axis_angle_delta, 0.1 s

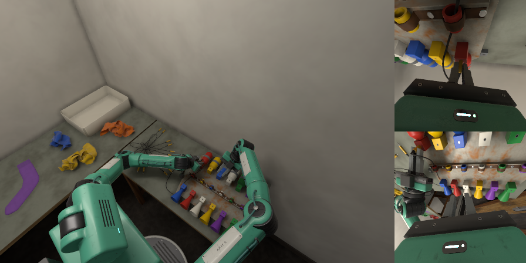R 636 -33 197, -48 21 -85, 14 -94 -31, 22. L 664 146 68, 72 -9 -69, 11 99 -1, 10. Base. Camera 154 -285 1145, 48 44 -76, 69 -73 1

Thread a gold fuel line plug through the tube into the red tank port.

right position: 0.1 0.0 0.0; rotation: -0.31 0.94 0.14 0.1
left position: 0.0 0.0 -0.8; rotation: 0.11 0.99 -0.01 1.3; gripper: 0.0
base: 0.0 0.0 0.0
